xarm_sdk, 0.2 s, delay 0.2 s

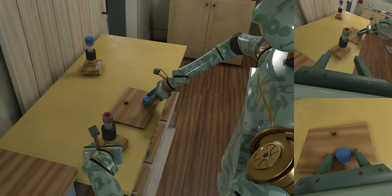R 530 -426 36, 69 10 -72, 14 -99 0, 66. L 518 56 193, 34 -80 -50, -92 -39 0, 72. Base. Camera 183 651 894, 25 -76 -60, -95 -32 2
right.set_servo_cartesian([530.1, -426.0, 35.7, -180.0, -44.3, 8.2])
right.set_gripper_position(508)
left.set_servo_cartesian([517.6, 55.8, 192.6, -179.8, -60.1, -66.9])
left.set_gripper_position(556)
base.move(0.0, 0.0, 0.0)

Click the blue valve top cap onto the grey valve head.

right.set_servo_cartesian([532.0, -426.1, 31.7, -180.2, -44.4, 8.3])
left.set_servo_cartesian([517.5, 55.9, 192.9, -179.8, -60.1, -67.0])
base.move(0.0, 0.1, 0.0)
